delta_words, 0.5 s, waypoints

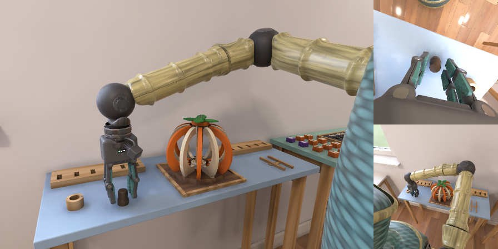R -159 310 530, 2 100 0, -87 2 -49, 40. Camera 348, 1 24 97, 100 -3 0

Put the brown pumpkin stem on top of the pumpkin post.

R right 1 down 3 tipaway 0 close 39
